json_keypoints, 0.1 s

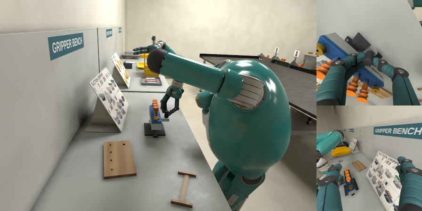R 523 -285 378, 24 96 -13, 97 -24 3, 126, tips 0 -75 146, 12 74 147, -12 74 147. L 338 -52 110, 24 7 -97, -82 54 -16, 15, tips 0 16 145, 12 -15 146, -12 -17 147. Base. Camera 222 1000 536, 15 -93 -35, -98 -18 5
{"right": {"points": [494.2, -400.7, 393.8, 452.2, -267.8, 376.0, 594.0, -302.7, 381.0], "thumb": [0.0, -74.9, 145.6], "index": [11.5, 73.6, 146.7], "middle": [-11.5, 73.6, 146.7]}, "left": {"points": [309.3, -61.3, 226.0, 323.7, -43.0, 107.0, 352.5, -61.8, 112.7], "thumb": [0.0, 15.9, 144.6], "index": [11.5, -15.4, 145.6], "middle": [-11.5, -16.6, 146.6]}, "base": [0.0, 0.0, 0.000]}

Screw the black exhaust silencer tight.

{"right": {"points": [494.2, -400.7, 394.0, 452.1, -267.8, 376.3, 593.9, -302.6, 381.3]}, "left": {"points": [310.3, -59.9, 225.0, 334.0, -42.6, 108.2, 344.1, -60.1, 109.4], "thumb": [0.0, 9.6, 142.7], "index": [11.5, -8.3, 143.5], "middle": [-11.5, -8.9, 143.3]}, "base": [-0.1, -0.1, 0.000]}
